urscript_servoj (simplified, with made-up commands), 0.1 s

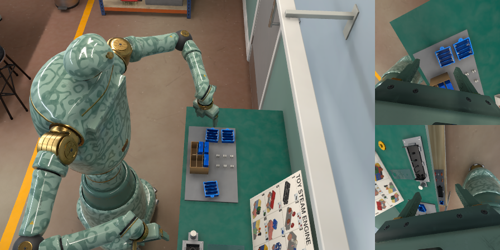R joints 20 75 -25 123 96 -82 -51, 405 -341 961, 27 22 -94, -88 -34 -33, 85. L joints 76 53 -87 112 101 -105 -20, 436 270 931, 6 13 -99, 92 -39 1, 85. Torso joints 370. Base. Camera 641 -751 2234, -17 59 -79, 96 29 1
right: servoj([0.3495, 1.3131, -0.4373, 2.1418, 1.6791, -1.4282, -0.8858])
right: rq_move(58)
left: servoj([1.3318, 0.9307, -1.5218, 1.9526, 1.7671, -1.8412, -0.3420])
left: rq_move(57)
set_torso([0.370])
set_base([0.000, 0.000, 0.0000])

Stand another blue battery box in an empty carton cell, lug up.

right: servoj([0.3505, 1.3125, -0.4379, 2.1416, 1.6791, -1.4300, -0.8848])
left: servoj([1.2334, 1.0602, -1.4015, 1.7938, 1.9011, -1.5816, -0.5149])
set_base([0.000, 0.000, 0.0001])
